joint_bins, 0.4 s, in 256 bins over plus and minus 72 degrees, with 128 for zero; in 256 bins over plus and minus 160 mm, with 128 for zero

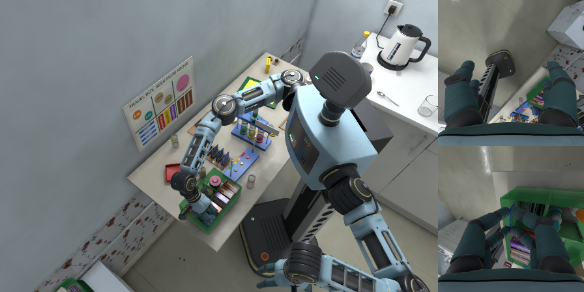R joints 85 -2 -104 52 -61 76 -80, 469 84 99, -32 26 -91, 55 -74 -40, 0, tips 19 -9 130, 19 7 131, -19 6 130, -19 -8 130. L joints 115 96 -87 123 -75 115 10, 322 400 319, 0 -1 -100, 94 -34 0, 112, tips 19 66 131, 19 -66 131, -19 -66 131, -19 66 131. Torso joints 820. Base. Camera 546 508 1190, -15 -55 -82, -97 24 1

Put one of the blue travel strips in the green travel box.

125 126 127 124 127 127 126 0 128 128 128 128 128 128 128 128 128 128 128 128 128 128 128 128 128 128 128 255 128 128 128 128 128 128 128 128 128 128 128 128 128 128 128 128
